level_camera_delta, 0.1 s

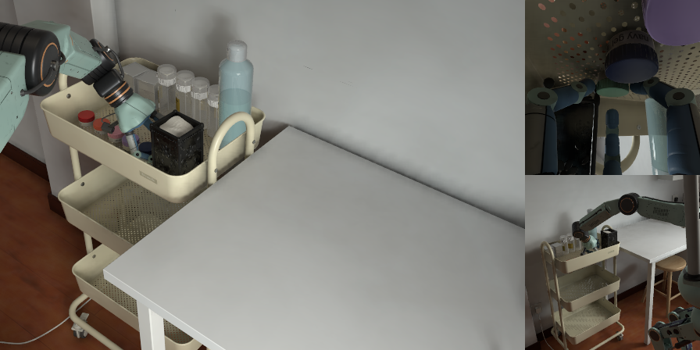R -166 824 1112, 62 77 -17, 60 -32 74, 46, tips 0 -33 147, 28 16 146, -24 14 145. Base. Camera 821, 4 62 78, 100 -6 0

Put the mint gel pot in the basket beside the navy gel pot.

R500500500500500500503t500500500i499500501m497502501
